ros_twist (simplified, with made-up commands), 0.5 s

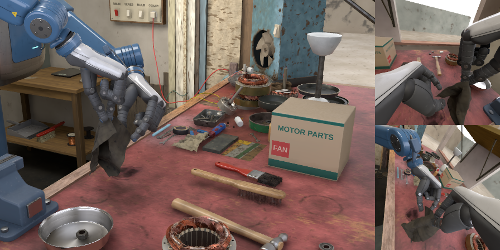R 691 -414 1086, 1 0 -100, 79 62 1, 0, tips 19 59 177, 26 74 179, 9 64 89, -14 61 80, -31 59 72. L 722 -345 1007, -14 -65 -74, -98 21 1, 13, tips 21 -41 177, 30 -91 178, 1 -61 105, -16 -57 94, -31 -56 85. Camera 1200 -1400 1452, -27 90 -34, 96 28 0

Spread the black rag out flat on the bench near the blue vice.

right_twist: {linear: {x: 0.000, y: 0.000, z: 0.000}, angular: {x: 0.00, y: 0.00, z: 0.00}}
right_gripper: {position: 0.000}
right_thumb: {thumb_x: 0.000, thumb_y: 0.000, thumb_z: 0.000}
right_index: {index_x: 0.000, index_y: 0.000, index_z: 0.000}
right_middle: {middle_x: 0.000, middle_y: 0.000, middle_z: 0.000}
right_ring: {ring_x: 0.000, ring_y: 0.000, ring_z: 0.000}
right_little: {little_x: 0.000, little_y: 0.000, little_z: 0.000}
left_twist: {linear: {x: 0.002, y: -0.001, z: -0.001}, angular: {x: 0.00, y: 0.00, z: 0.00}}
left_gripper: {position: 0.014}
left_thumb: {thumb_x: 0.000, thumb_y: 0.000, thumb_z: 0.000}
left_index: {index_x: 0.000, index_y: 0.000, index_z: 0.000}
left_middle: {middle_x: 0.000, middle_y: 0.000, middle_z: 0.000}
left_ring: {ring_x: 0.000, ring_y: 0.000, ring_z: 0.000}
left_little: {little_x: 0.000, little_y: 0.000, little_z: 0.000}
